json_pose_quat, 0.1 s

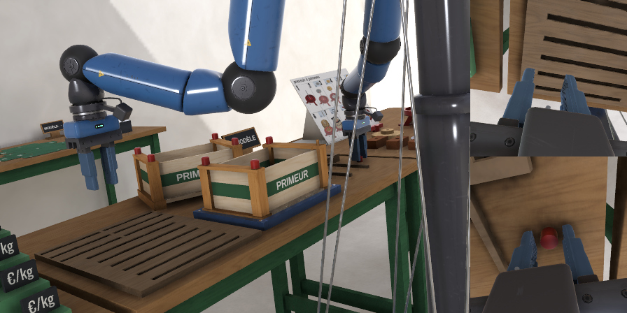R 410 -530 8, 0 0 -100, 1 -100 0, 33. L 407 411 174, 0 0 -100, 2 -100 0, 34. Base. Camera -489 939 383, 69 -70 -19, -72 -68 -13
{"right": {"position": [0.410, -0.530, 0.008], "rotation": [0.001, 1.000, 0.006, -0.002], "gripper": 0.033}, "left": {"position": [0.407, 0.411, 0.174], "rotation": [0.000, 1.000, 0.008, -0.001], "gripper": 0.034}, "base": [0.000, 0.000, 0.000]}

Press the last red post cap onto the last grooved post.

{"right": {"position": [0.411, -0.530, 0.001], "rotation": [0.002, 1.000, 0.006, -0.001]}, "left": {"rotation": [0.000, 1.000, 0.008, 0.000]}}
